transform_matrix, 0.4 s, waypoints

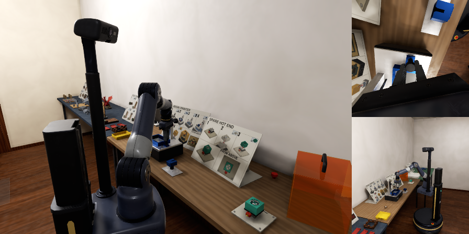R 323 494 145, -1 0 -100, -69 -72 0, 24. Base. Camera 3 -748 649, 29 92 -27, 95 -30 -1
matrix: 0.724 -0.689 -0.005 0.323 -0.689 -0.724 0.001 0.494 -0.005 0.003 -1.000 0.145; gripper: 0.024
base: 0.000 0.000 0.000

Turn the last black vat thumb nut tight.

matrix: -0.141 -0.990 -0.007 0.323 -0.990 0.141 -0.003 0.495 0.004 0.006 -1.000 0.145; gripper: 0.000
